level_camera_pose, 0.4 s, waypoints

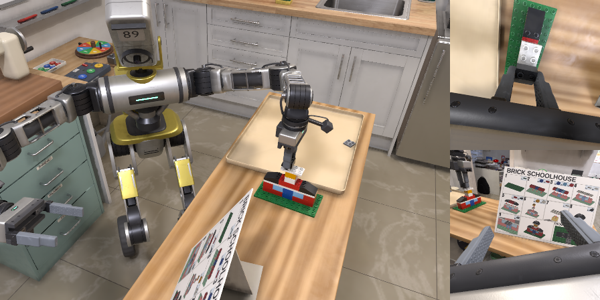R -330 605 520, 99 7 -10, -7 -33 -94, 110. L 189 678 826, 0 100 0, -46 0 -89, 31. Base. Camera 818, 0 61 79, 100 -1 0
R417651380599507490493467406110 L547669457500600500454500411031 B500500500

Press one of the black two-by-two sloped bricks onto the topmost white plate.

R418651380599508490493467406110 L547672457500600500454500411000 B499500500
